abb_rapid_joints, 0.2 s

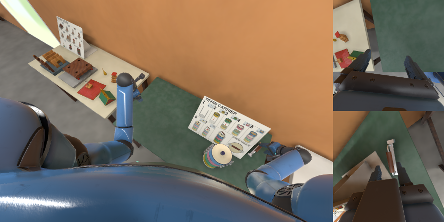R joints 56 19 64 22 -77 -14, 417 -575 104, 36 11 -93, -65 -68 -33, 45. L joints 10 11 110 0 -100 126, 546 301 294, 35 7 -93, -64 -72 -29, 94. Torso joints 817. Base. Camera 95 13 965, 48 10 -87, 20 -98 0
T_ROB_R: MoveAbsJ [56.2,18.8,63.7,21.7,-76.6,-14.4], vmax, fine, tool0;
T_ROB_R: g_MoveTo 45.3;
T_ROB_L: MoveAbsJ [10.3,10.7,110.2,-0.2,-100.1,126.2], vmax, fine, tool0;
T_ROB_L: g_MoveTo 94.0;
Set_torso [816.8];
Set_base [0.0,0.0,0.0];

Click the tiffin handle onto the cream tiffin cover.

T_ROB_R: MoveAbsJ [56.1,19.2,62.3,21.8,-75.7,-14.9], vmax, fine, tool0;
